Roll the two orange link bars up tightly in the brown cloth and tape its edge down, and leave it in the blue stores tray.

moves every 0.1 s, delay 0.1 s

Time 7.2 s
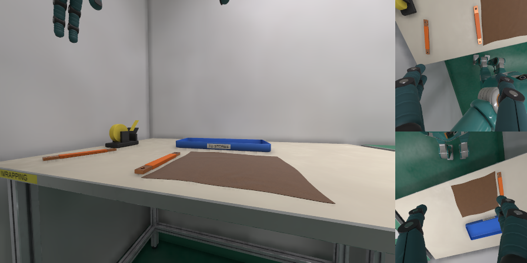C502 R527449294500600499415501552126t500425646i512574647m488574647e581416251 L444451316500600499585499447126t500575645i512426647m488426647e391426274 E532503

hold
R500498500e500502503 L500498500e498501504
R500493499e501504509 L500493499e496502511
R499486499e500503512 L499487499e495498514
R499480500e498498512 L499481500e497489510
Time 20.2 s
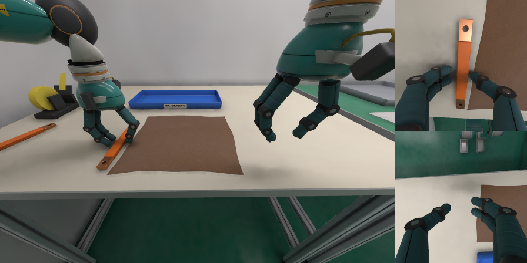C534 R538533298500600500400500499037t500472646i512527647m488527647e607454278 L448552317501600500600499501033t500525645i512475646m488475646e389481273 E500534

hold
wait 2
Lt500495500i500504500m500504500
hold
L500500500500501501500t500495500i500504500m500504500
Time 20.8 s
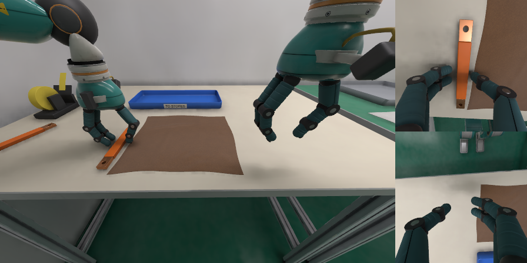C534 R538532298500600500400500499037t500472646i512527647m488527647e607454278 L448552317500600500600500501033t500525646i512476646m488476646e389481273 E500534

Lt500495500i500504500m500504500
Lt500500501i500504500m500504500
Lt500501500i500504500m500504500
Li500504500m500504500
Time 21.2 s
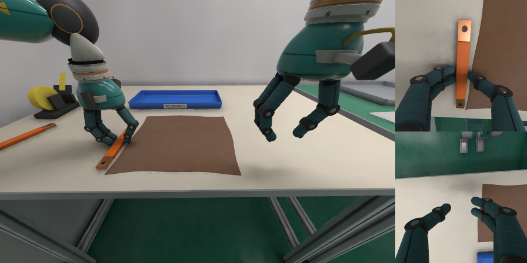C534 R538532298500600500400500499037t500472646i512527647m488527647e607454278 L448551317500600500600500500022t500521646i512481646m488481646e390481273 E500534

Li500504500m500504500
Li500504500m500504500
Li500499500m500505500
Lt500494498i500503499m500503499
Lt500487496i500508497m500507497
Lt500482493i500513495m500511495
L500501500t500484494
hold
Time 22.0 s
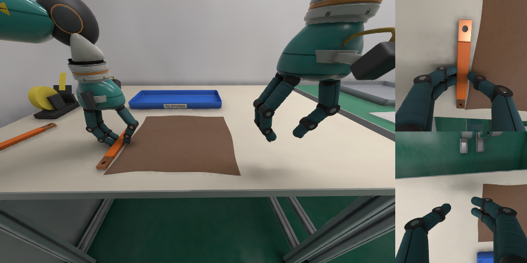C534 R539532298500600500400500499037t500472646i512527647m488527647e607454278 L448552317500600500600500501017t500519645i512486646m488486646e390481273 E500534

hold
Lm500511496
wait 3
L500497500
L500493500
L501483500
L502474500501499500500
L506476499501494500500
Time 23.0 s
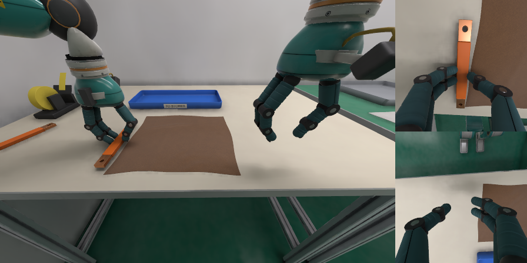C534 R538532298500600500400500499037t500472646i512527647m488527647e607454277 L448549317500600500600500501017t500519645i512486646m488486646e389480273 E500534

L510485497500489500500
L513493497500486500500
L514496497500484499500
L515498496500482499500
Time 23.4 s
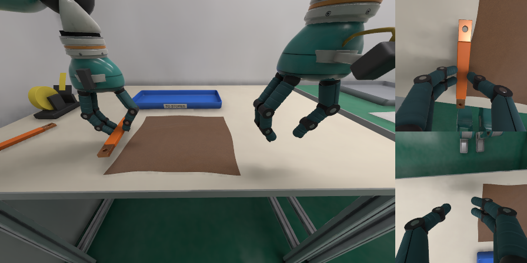C534 R539532298500600500400500499037t500472646i512527647m488527647e607454278 L453541316500600500598500517017t500519645i512486646m488486646e391478276 E500534

L516499495500482500500
L517500495500482500500
L517500495500483500500
L516500496501483500500
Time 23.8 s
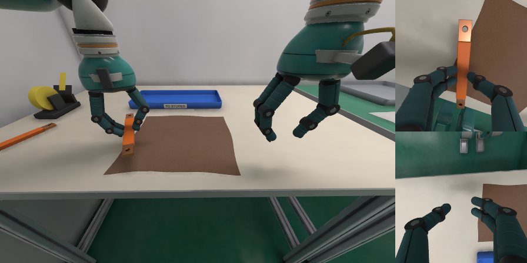C534 R539532298500600500400500499037t500472646i512527647m488527647e607454277 L459541314500600500592500540017t500519645i512486646m488486646e394479277 E500534

L516499496501482500500
L516499495500482500500
L516499495500482499500
L516500496500482499500
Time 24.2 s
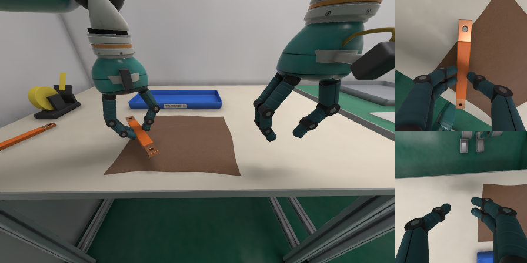C534 R538532298500600500400500499037t500472646i512527647m488527647e607454277 L466541312499600500578500562017t500519645i512486646m488486646e399482280 E500534

L516500496500483500500
L517499495501483500500
L517499495501482500500
L516499495500482500500
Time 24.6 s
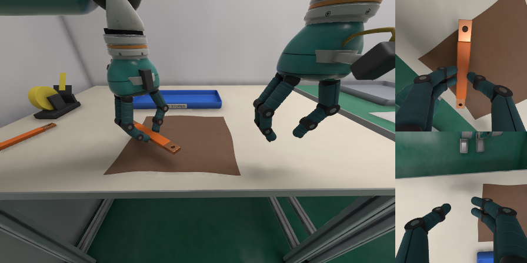C534 R539532298500600500400500499037t500472646i512527647m488527647e607454277 L473541310500600500559500580017t500519645i512486646m488486646e404484282 E500534

L516499496500482500500
L516499496501482499500
L516499495501483499500
L516500495500483500500
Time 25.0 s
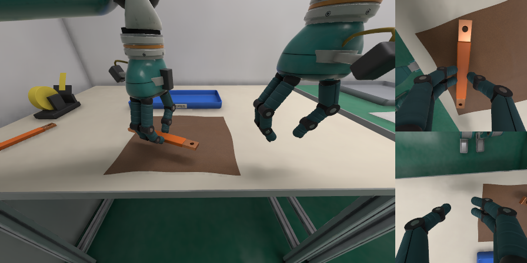C534 R539532298500600500400500499037t500472646i512527647m488527647e607454277 L480541309500600500536500593017t500519645i512486646m488486646e409486284 E500534

L515500496500482500500
L514502496500482500500
L512504496500484500500
L510510497500489500500
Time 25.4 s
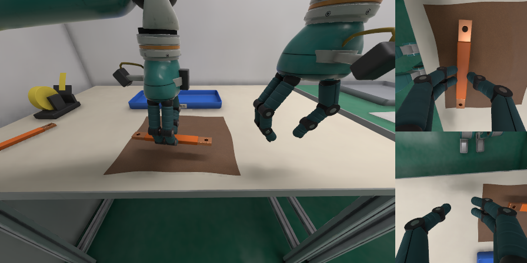C534 R538532298500600500400500499037t500472646i512527647m488527647e607454277 L487542306500600500507500600017t500519645i512486646m488486646e416489286 E500534

L507514498
L504510499500499500500
hold
hold
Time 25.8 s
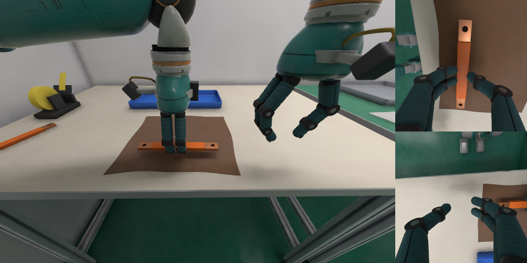C534 R538532298500600500400500499037t500472646i512527647m488527647e607454277 L489546306499600500500500600017t500519645i512486646m488486646e418492285 E500534

hold
L496503502501501499500
L493507505501502499500
L494509505
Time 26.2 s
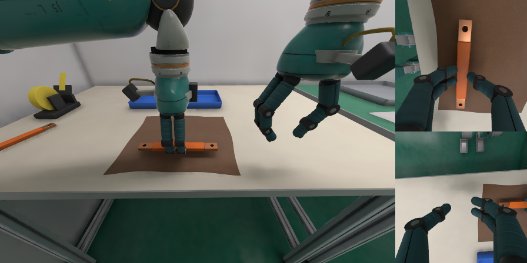C534 R538532298500600500400500499037t500472646i512527647m488527647e607454277 L488547306500600501501499600017t500519645i512486646m488486646e417492285 E500534

L497507503
L500504500
hold
hold
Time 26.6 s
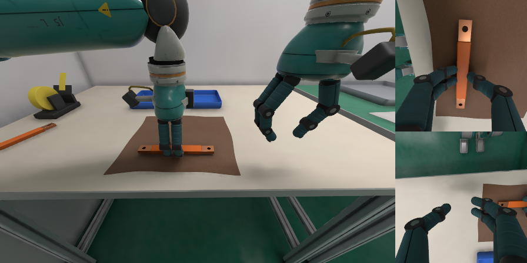C534 R539532298500600500400500499037t500472646i512527647m488527647e607454277 L487550307500600501502499600017t500519645i512486646m488486646e416493284 E500534

hold
L500500500
L500502500
L499503500
L499502500
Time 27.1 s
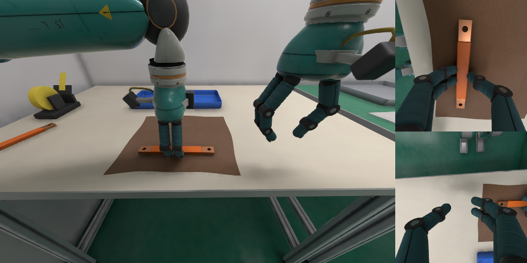C534 R539532298500600500400500499037t500472646i512527647m488527647e607454277 L487551307500600501502499600017t500519645i512486646m488486646e416493284 E500534

L499502501499500500500
L500503501
L500499500500500500500
hold
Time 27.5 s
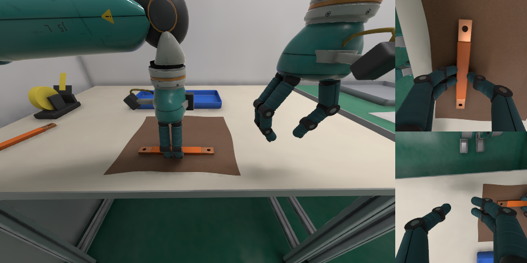C534 R538532298500600500400500499037t500472646i512527647m488527647e607454278 L487551308500600500502500600017t500519645i512486646m488486646e416494284 E500534

hold
hold
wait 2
R498501500 Lt500487495i500510496m500510496
R495502499 L500500500t500494499i500504499m500504499
